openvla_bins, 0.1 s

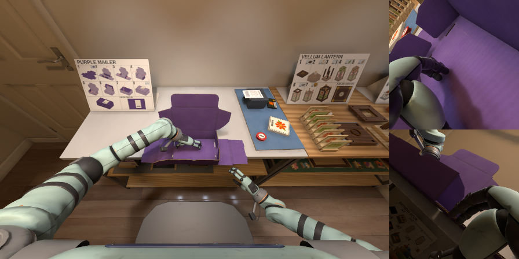R 184 224 623, -51 -13 85, -37 -86 -36, 50, tips 12 8 104, 18 71 105, 3 70 105. L -33 98 684, 1 54 84, -100 0 2, 81, tips 12 20 97, 17 -99 98, 2 -100 97. Base. Head 0 49. Camera 1411, 0 -60 -80

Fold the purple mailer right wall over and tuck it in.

128 131 138 128 127 127 158 128 128 128 128 128 128 128 128 128 128 128 128 128 128 128 255 128 128 128 128 128 128 128 128 128 128 128 128 128 128
